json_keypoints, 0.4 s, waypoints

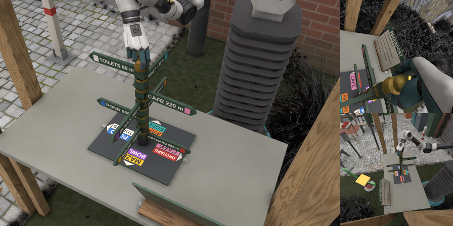R 597 -412 461, 0 -1 -100, 81 59 -1, 36, tips 15 20 124, 24 72 125, 7 72 125, -10 40 66, -21 39 59. Base. Camera 1460 -91 1187, -66 -16 -73, -28 96 4
{"arm": {"points": [597.5, -411.0, 580.7, 574.3, -428.3, 460.9, 620.0, -395.1, 460.6], "thumb": [14.6, 20.5, 124.2], "index": [23.7, 71.8, 125.3], "middle": [6.5, 72.1, 125.2], "ring": [-9.6, 40.0, 65.6], "little": [-21.2, 38.8, 59.0]}, "base": [0.0, 0.0, 0.000]}

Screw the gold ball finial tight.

{"arm": {"points": [597.4, -411.9, 580.7, 576.8, -408.1, 460.8, 616.2, -416.1, 460.5], "thumb": [16.2, 35.4, 121.2], "index": [23.1, 62.0, 123.5], "middle": [5.7, 63.5, 122.6], "ring": [-9.5, 39.9, 60.4], "little": [-20.0, 38.8, 55.0]}, "base": [-0.1, -0.1, 0.000]}
